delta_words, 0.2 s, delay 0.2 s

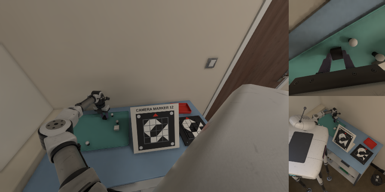R -338 633 552, 0 100 0, 99 0 -16, 35. Base. Head -40 37. Camera 662, 0 60 80, 100 0 0

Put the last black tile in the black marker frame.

R right 14 up 40 near 1 cw 1 close 35
